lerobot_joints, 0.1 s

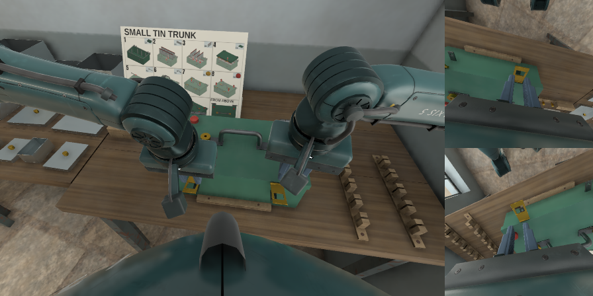R joints 85 41 -77 135 -93 102 -71, 325 -130 966, 13 -4 -99, 29 96 0, 19. L joints 101 30 -97 132 82 -84 96, 334 63 946, 25 -3 -97, 13 99 0, 19. Torso joints 359. Base. Head 0 48. Camera 108 0 1286, 67 0 -74, 0 -100 0
{"right_j1.pos": 85.5, "right_j2.pos": 41.2, "right_j3.pos": -76.8, "right_j4.pos": 134.8, "right_j5.pos": -92.9, "right_j6.pos": 102.1, "right_j7.pos": -71.0, "right_grip.pos": 17, "left_j1.pos": 101.0, "left_j2.pos": 29.5, "left_j3.pos": -97.2, "left_j4.pos": 132.4, "left_j5.pos": 81.6, "left_j6.pos": -83.8, "left_j7.pos": 95.8, "left_grip.pos": 17, "t1.pos": 359.5, "forward.pos": 0.0, "left.pos": 0.0, "turn_left.pos": 0.0, "pan.pos": 0.0, "tilt.pos": 48.1}

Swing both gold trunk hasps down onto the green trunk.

{"right_j1.pos": 84.1, "right_j2.pos": 39.3, "right_j3.pos": -79.8, "right_j4.pos": 137.2, "right_j5.pos": -96.2, "right_j6.pos": 99.6, "right_j7.pos": -75.2, "right_grip.pos": 17, "left_j1.pos": 98.1, "left_j2.pos": 28.9, "left_j3.pos": -100.2, "left_j4.pos": 133.3, "left_j5.pos": 76.5, "left_j6.pos": -82.6, "left_j7.pos": 98.1, "left_grip.pos": 17, "t1.pos": 358.0, "forward.pos": 0.0, "left.pos": 0.0, "turn_left.pos": 0.0, "pan.pos": 0.1, "tilt.pos": 48.0}
